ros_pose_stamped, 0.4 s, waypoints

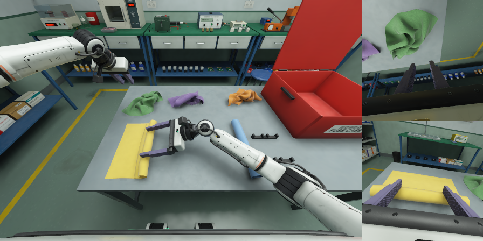R 433 148 850, 0 94 -34, 100 0 0, 120. L 719 279 968, 57 0 -82, 0 100 0, 40. Base. Head 0 48. Camera 149 0 1299, 67 0 -74, 0 -100 0
right_pose: {position: {x: 0.4328, y: 0.1485, z: 0.8504}, orientation: {x: -0.579, y: -0.578, z: -0.407, w: 0.406}}
right_gripper: {position: 0.1197}
left_pose: {position: {x: 0.7185, y: 0.2790, z: 0.9684}, orientation: {x: 0.002, y: 0.954, z: 0.001, w: 0.299}}
left_gripper: {position: 0.0400}
base: {forward: 0.0000, left: 0.0000, turn_left: 0.000}
head: {pan: -0.002, tilt: 0.839}

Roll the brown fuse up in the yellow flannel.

right_pose: {position: {x: 0.4328, y: 0.1551, z: 0.8481}, orientation: {x: -0.579, y: -0.579, z: -0.407, w: 0.405}}
left_pose: {position: {x: 0.7184, y: 0.2788, z: 0.9682}, orientation: {x: 0.002, y: 0.954, z: 0.001, w: 0.299}}
